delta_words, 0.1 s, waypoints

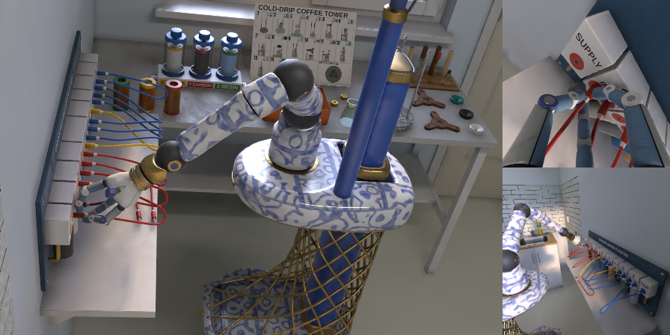R -236 1064 1178, -74 65 -19, -43 -23 87, 9, tips 0 -10 145, 17 10 144, -8 -1 146. Base. Camera 1253, 9 59 80, 99 -14 0

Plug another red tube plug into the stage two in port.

R down 4 away 1 tipaway 0 close 9t500518489i479488489m525491483 B500500501
